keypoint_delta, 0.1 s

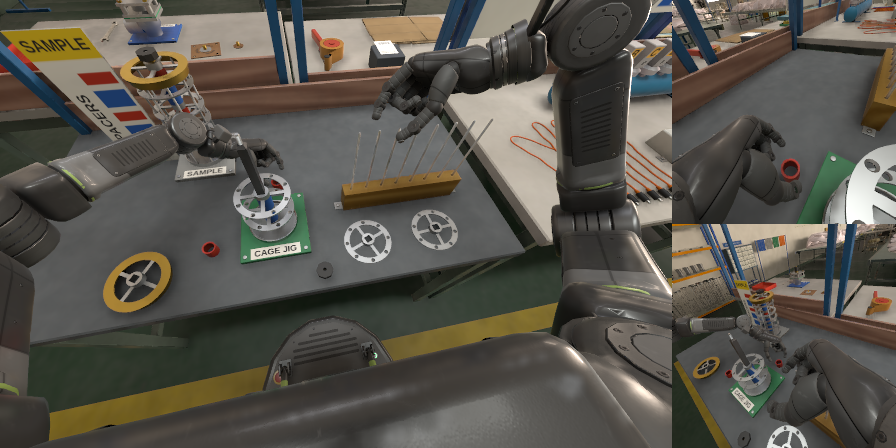R 92 225 315, -60 70 -38, -53 0 85, 29, tips 15 16 125, 15 77 125, 6 43 74, -10 40 66, -22 39 60. L -167 486 440, 44 87 -23, -46 0 -89, 36, tips 15 -12 124, 15 -82 126, 6 -43 74, -10 -40 66, -22 -39 59. Base. Head -11 53. Camera 541, 2 87 50, 100 -2 0

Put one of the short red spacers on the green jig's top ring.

R500500500503500497498500504t500499500i500500500m500500500r500500500l501501500 L500511500503500505498500495t500495500i500505500m500500499r500500500l500500499 B500500500
